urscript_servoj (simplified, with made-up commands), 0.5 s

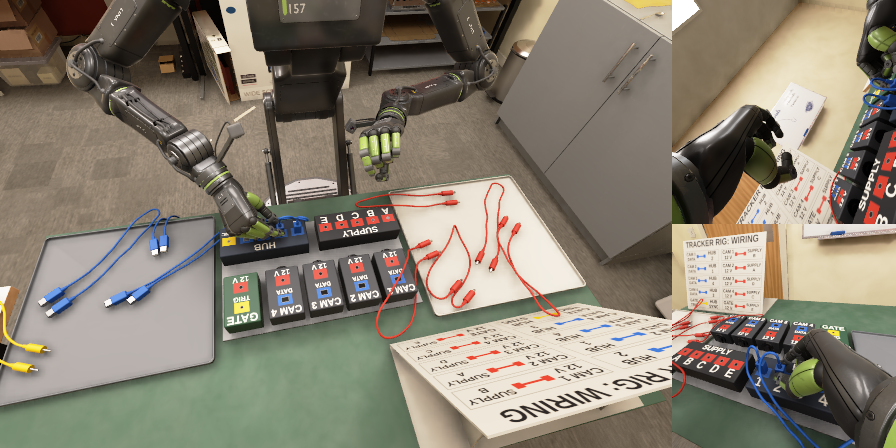R joints 3 53 -34 117 39 -28 57, 414 -145 71, 8 66 -75, 99 0 10, 0, tips 15 37 123, 16 58 126, 6 45 63, -10 43 56, -22 42 51. L joints 9 41 -59 128 -67 -39 62, 415 52 184, 90 -13 -42, -28 57 -77, 14, tips 17 -27 107, 17 -67 108, 6 -43 75, -10 -40 66, -22 -39 60. Torso joints 434. Base. Camera 791 -128 625, -54 15 -82, 20 98 5
right: servoj([0.0585, 0.9257, -0.5862, 2.0415, 0.6860, -0.4870, 0.9955])
right: rq_move(255)
right: set_thumb([0.015, 0.037, 0.123])
right: set_index([0.016, 0.058, 0.126])
right: set_middle([0.006, 0.045, 0.063])
right: set_ring([-0.010, 0.043, 0.056])
right: set_little([-0.022, 0.042, 0.051])
left: servoj([0.1595, 0.7183, -1.0276, 2.2335, -1.1736, -0.6865, 1.0889])
left: rq_move(219)
left: set_thumb([0.017, -0.027, 0.107])
left: set_index([0.017, -0.067, 0.108])
left: set_middle([0.006, -0.043, 0.075])
left: set_ring([-0.010, -0.040, 0.066])
left: set_little([-0.022, -0.039, 0.060])
set_torso([0.434])
set_base([0.000, 0.000, 0.0000])

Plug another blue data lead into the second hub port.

right: servoj([0.0625, 0.9225, -0.6028, 2.0170, 0.6913, -0.4826, 0.9813])
right: set_thumb([0.019, 0.075, 0.102])
right: set_index([0.026, 0.015, 0.096])
right: set_ring([-0.010, 0.043, 0.055])
right: set_little([-0.021, 0.041, 0.051])
left: servoj([0.1602, 0.7175, -1.0275, 2.2323, -1.1725, -0.6860, 1.0886])
left: set_thumb([0.017, -0.026, 0.107])
left: set_little([-0.021, -0.039, 0.060])
